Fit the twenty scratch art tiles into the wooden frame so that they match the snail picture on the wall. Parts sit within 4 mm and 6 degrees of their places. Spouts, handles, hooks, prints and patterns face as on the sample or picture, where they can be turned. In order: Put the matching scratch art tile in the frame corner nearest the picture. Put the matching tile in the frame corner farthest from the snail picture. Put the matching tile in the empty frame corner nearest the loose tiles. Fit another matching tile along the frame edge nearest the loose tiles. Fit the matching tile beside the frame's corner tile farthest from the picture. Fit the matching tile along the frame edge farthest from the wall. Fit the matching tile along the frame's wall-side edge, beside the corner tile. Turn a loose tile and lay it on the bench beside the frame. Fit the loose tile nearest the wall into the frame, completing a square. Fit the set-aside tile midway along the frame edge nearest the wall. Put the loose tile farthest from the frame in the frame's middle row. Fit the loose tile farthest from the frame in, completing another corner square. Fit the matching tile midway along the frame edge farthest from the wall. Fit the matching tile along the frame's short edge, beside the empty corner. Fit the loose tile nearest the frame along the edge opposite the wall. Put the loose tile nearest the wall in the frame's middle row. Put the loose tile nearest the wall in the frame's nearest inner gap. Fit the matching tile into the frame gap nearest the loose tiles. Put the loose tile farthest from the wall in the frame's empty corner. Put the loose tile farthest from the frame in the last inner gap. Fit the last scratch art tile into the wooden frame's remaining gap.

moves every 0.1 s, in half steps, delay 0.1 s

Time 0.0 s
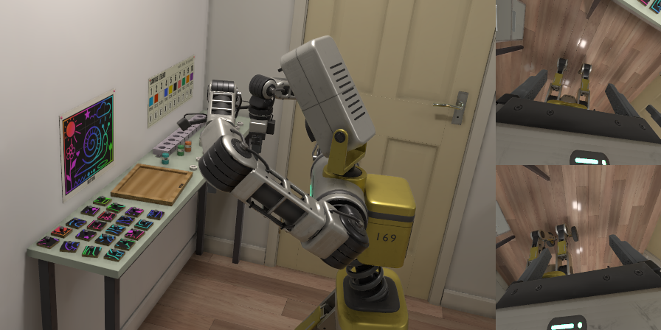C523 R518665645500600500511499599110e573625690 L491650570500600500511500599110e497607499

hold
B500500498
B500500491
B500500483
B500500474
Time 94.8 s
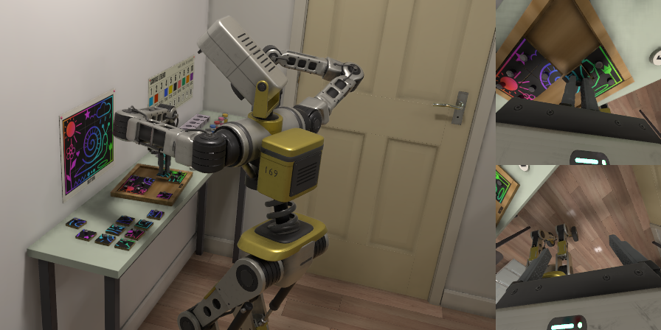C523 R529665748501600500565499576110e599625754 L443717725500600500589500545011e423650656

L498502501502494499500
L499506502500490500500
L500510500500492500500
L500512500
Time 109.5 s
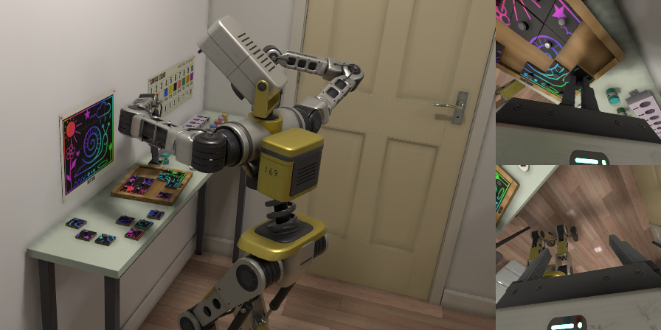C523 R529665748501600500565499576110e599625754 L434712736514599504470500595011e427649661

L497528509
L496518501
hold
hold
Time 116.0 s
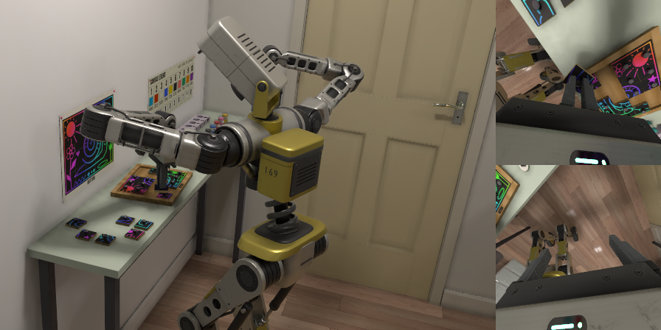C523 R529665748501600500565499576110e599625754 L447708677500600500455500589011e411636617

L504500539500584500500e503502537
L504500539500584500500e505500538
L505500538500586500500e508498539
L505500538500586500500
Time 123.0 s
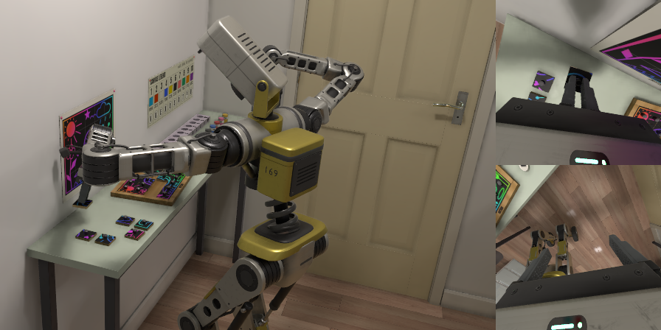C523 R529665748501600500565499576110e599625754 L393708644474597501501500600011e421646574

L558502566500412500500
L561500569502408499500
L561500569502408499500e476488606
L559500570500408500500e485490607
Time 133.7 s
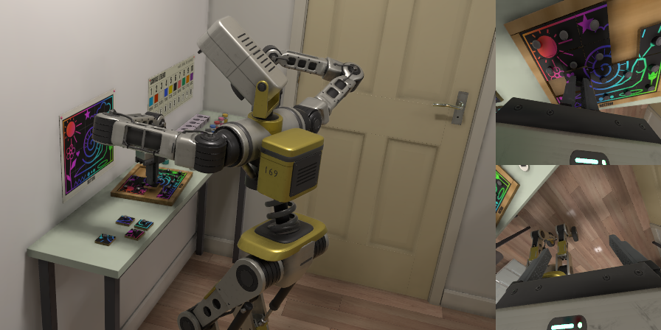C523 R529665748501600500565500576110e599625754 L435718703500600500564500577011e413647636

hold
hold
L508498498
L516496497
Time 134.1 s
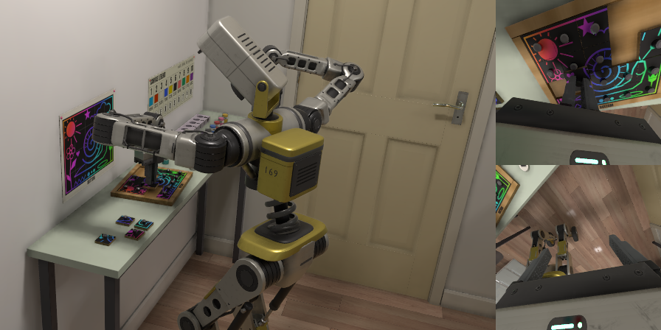C523 R529665748501600500565500576110e599625754 L434718703500600500564500577011e413647636

L518496497
L516496497
L510498499
L506500500
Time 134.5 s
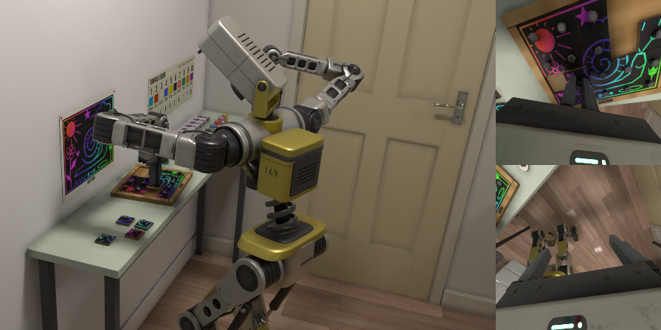C523 R529665748501600500565500576110e599625754 L438718703500600500564500577011e414647637

L502500499
hold
hold
L500502500
L499506498
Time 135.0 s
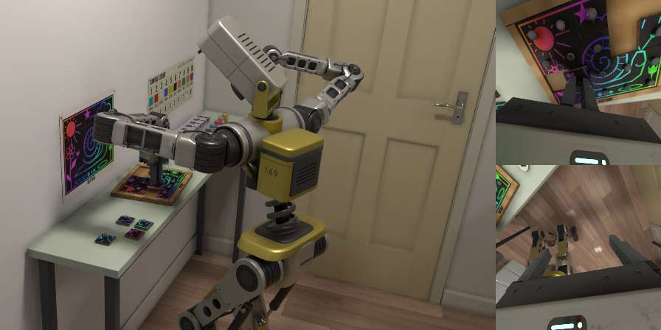C523 R529665748501600500565499576110e599625754 L438718703500600500564500577011e414647637

L499512498
L500514500
L501512504
L502510506
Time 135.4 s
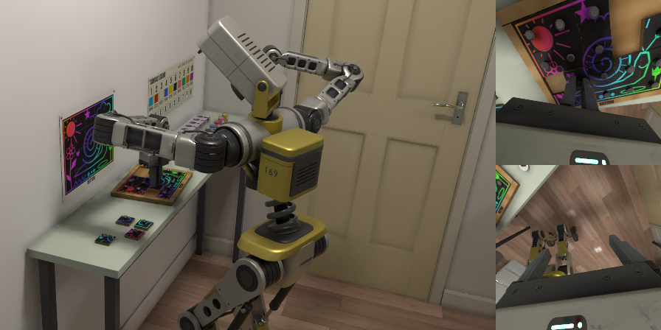C523 R529665748501600500565499576110e599625754 L438720703500600500564500577011e414648637

L501508504
L500504500501500502515
hold
hold
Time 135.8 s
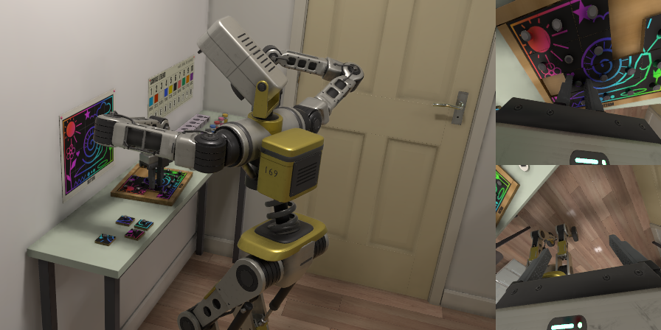C523 R529665748501600500565499576110e599625754 L439721703500600500564500577026e414649638

hold
L500498500
L500480500
L499462496
L498456480499494498500
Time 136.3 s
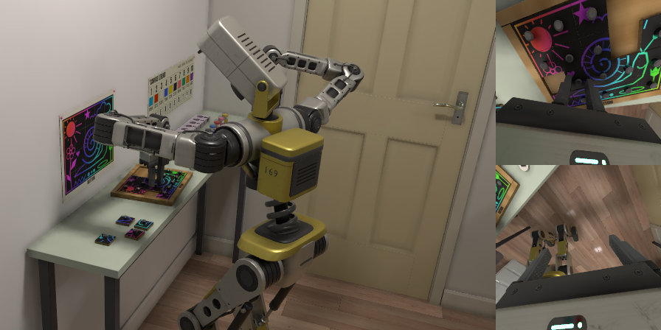C523 R529665748501600500565500576110e599625754 L438717703499600500564500577026e414646637

L498458459499486496500e490472459
L497470436499476496500
L494484414497470497500
L492494394496462495500
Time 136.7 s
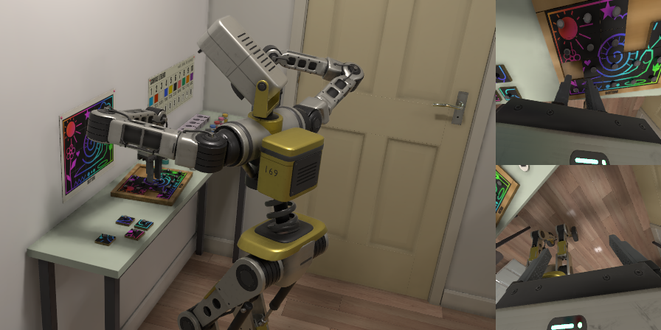C523 R529665748500600500565500576110e599625754 L438711692502600499553500585026e412642629

L490498380496458493500
L490500373498456492500
L492500373498454492500
L492500373498454492500
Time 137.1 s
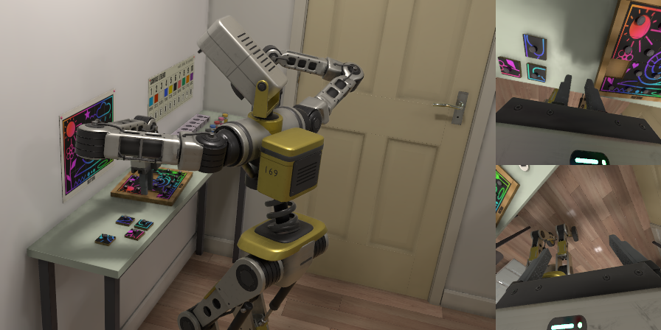C523 R529665748500600500565500576110e599625754 L436710666507600499524499597026e411643602

L491500375498456494500
L492504385498460494500
L492508400498464494500
L494516420499472496500
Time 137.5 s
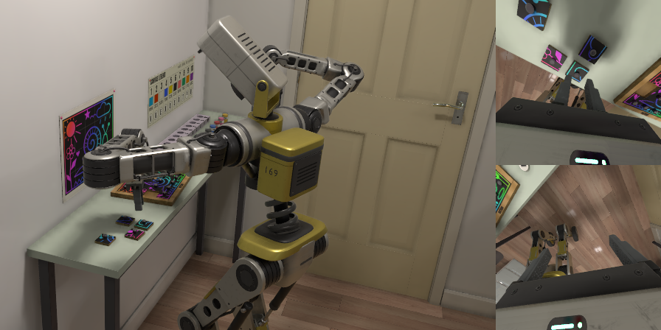C523 R529665748500600500565500576110e599625754 L434710640512599502491499600026e423648570

L496524439499480496500
L496532461499486498500
L497532478498492499500
L499524490
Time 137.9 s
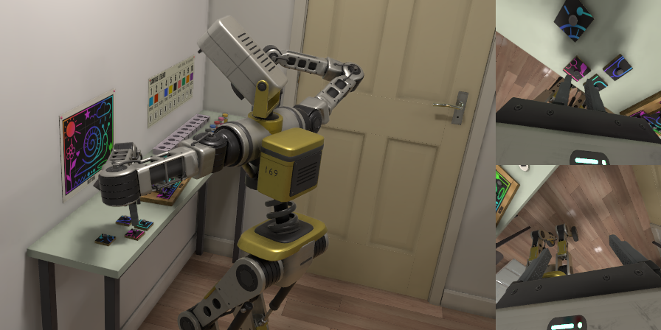C523 R529665748500600500565500576110e599625754 L434716628513599504477499597026e436651556

L499516496500500500500
L500508500
hold
hold
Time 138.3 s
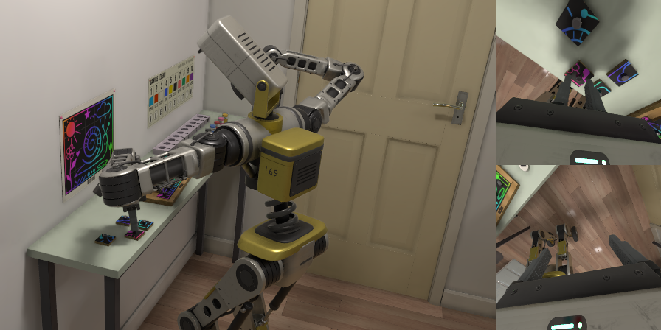C523 R529665748501600500565499576110e599625754 L434719628514599503477500597026e437651556

hold
L498514501
L498526501
L500522500
L502510499500500500474
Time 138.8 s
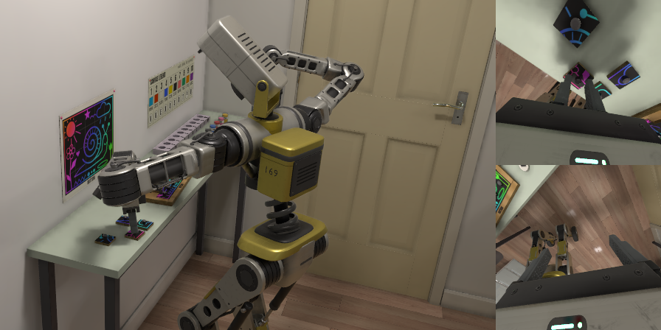C523 R529665748501600500565499576110e599625754 L433722628514599503477500597026e436651556

hold
hold
hold
L500496500
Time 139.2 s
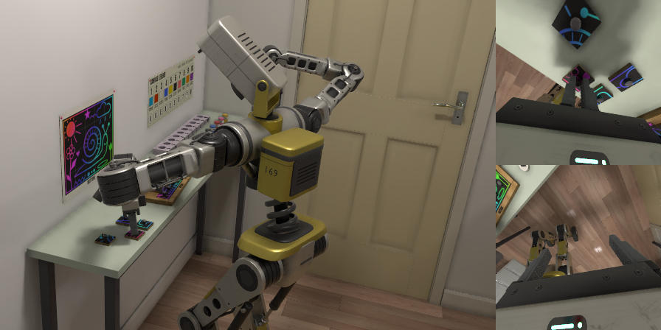C523 R529665748501600500565499576110e599625754 L433723628514599503477500597011e436651557

L500480500
L501462502
L499448504500502500500
L500442513500508500500
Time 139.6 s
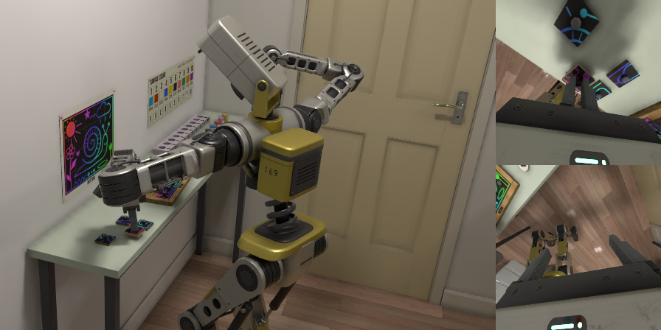C523 R529665748501600500565499576110e599625754 L434719628513599503477500597011e436651556

L501452531500520500500
L503468551500532500500
Re500502500 L504484574499546498500e423478584
L503492593500558500500e417468611
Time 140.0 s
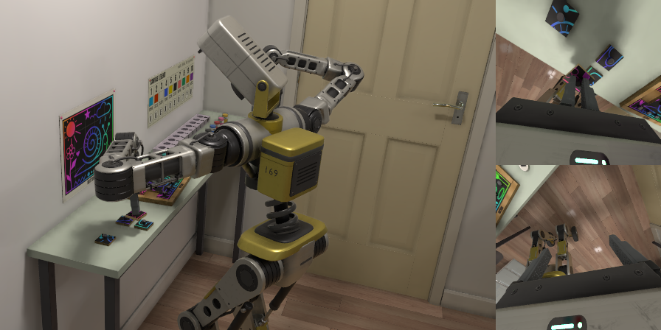C523 R529665748501600500565499576110e599625754 L434709634514599501491500600011e430649562

L504496610500570500500
L506500622500578500500
L508502627500580500500
L507500625502578499500
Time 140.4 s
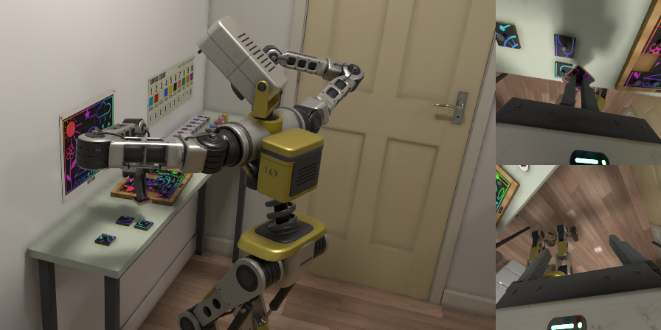C523 R529665748501600500565499576110e599625754 L435708661512599492548501588011e411642600

L506502613502572499500
L505506599502562501500e503496612
L503518579502550501500
L502528560502538499500
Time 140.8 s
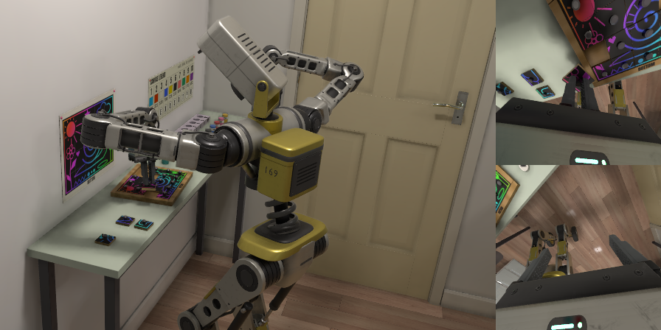C523 R529665748501600500565499576110e599625754 L436708682508599488582500557011e410642621

L501534537500524500500
L500534521501514502500
L499528509
L499516502502502499500
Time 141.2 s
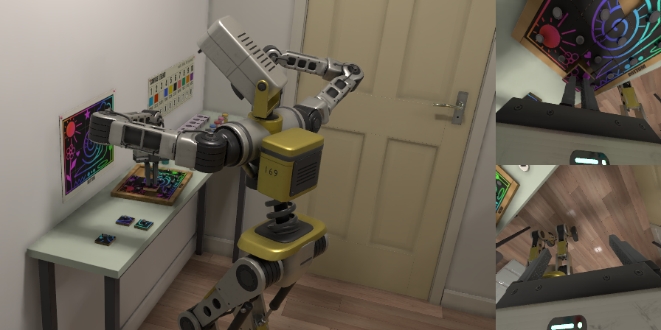C523 R529665748501600500565499576110e599625754 L437715692505599487592501538011e412645632

L500508500
hold
hold
hold
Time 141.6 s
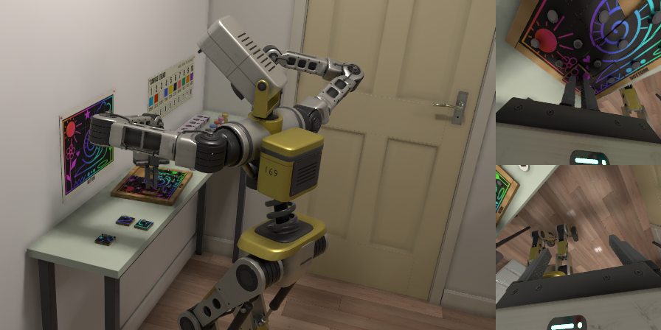C523 R529665748501600500565500576110e599625754 L437717692505599487593500538011e412647632

L499502498500502500500
L499506498
L500512500
L500514500
L500512500
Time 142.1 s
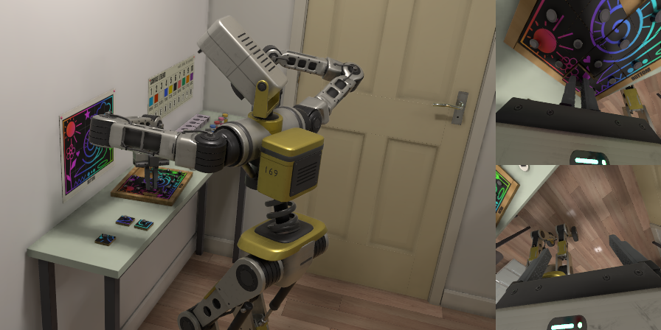C523 R529665748501600500565500576110e599625754 L436719692505599487593500537011e412647632

L500510500
L500506500
L500504500500500500515
hold
